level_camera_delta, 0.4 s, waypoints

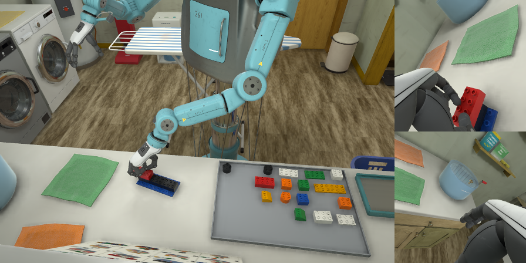R -456 511 995, 0 100 0, -73 0 -69, 96, tips 15 -12 123, 21 106 124, 4 106 125. L -215 754 609, 0 100 -1, 83 0 56, 9, tips 19 -30 105, 18 -64 107, 7 -45 63. Base. Camera 794, -3 68 73, 100 5 0

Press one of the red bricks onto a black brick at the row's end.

R498501498500500500500 L501500500500500500496t500499500i501501500m500500500 B500500500
